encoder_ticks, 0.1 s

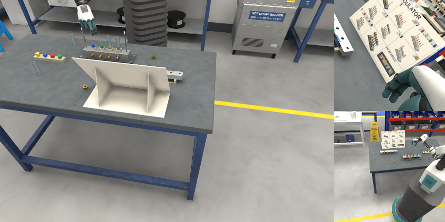R joints 23 53 88 53 -73 2, 511 -528 1064, 2 3 -100, 100 -6 2, 27, tips 15 26 124, 24 68 125, 6 68 125, -10 40 66, -21 39 60. Torso joints 448. Base. Camera 1783 -695 1663, -63 31 -71, 44 90 1
2306,2648,3049,2646,1214,2073,27,15,26,124,24,68,125,6,68,125,-10,40,66,-21,39,60,448,0,0,2048

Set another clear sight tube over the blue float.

2305,2648,3049,2647,1215,2073,28,15,26,124,24,68,125,6,68,125,-10,40,66,-22,39,59,448,-21,-34,2065
